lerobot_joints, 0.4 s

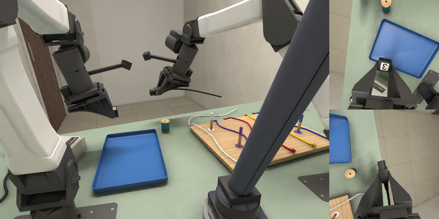R joints 35 36 64 52 81 112, 472 71 131, 28 39 -88, 91 19 37, 19. L joints 0 -13 120 66 79 103, 311 225 119, 12 -20 -97, -97 -22 -7, 29. Camera -194 125 307, 93 -10 -36, -13 -99 -5
{"right_j1.pos": 35.0, "right_j2.pos": 36.2, "right_j3.pos": 64.4, "right_j4.pos": 52.2, "right_j5.pos": 80.5, "right_j6.pos": 112.1, "right_grip.pos": 26, "left_j1.pos": -0.2, "left_j2.pos": -12.8, "left_j3.pos": 119.8, "left_j4.pos": 66.1, "left_j5.pos": 78.6, "left_j6.pos": 102.7, "left_grip.pos": 39}

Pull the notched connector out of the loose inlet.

{"right_j1.pos": 32.9, "right_j2.pos": 51.6, "right_j3.pos": 51.3, "right_j4.pos": 65.6, "right_j5.pos": 74.4, "right_j6.pos": 111.5, "right_grip.pos": 12, "left_j1.pos": 6.7, "left_j2.pos": -17.5, "left_j3.pos": 137.5, "left_j4.pos": 53.5, "left_j5.pos": 78.1, "left_j6.pos": 105.6, "left_grip.pos": 26}
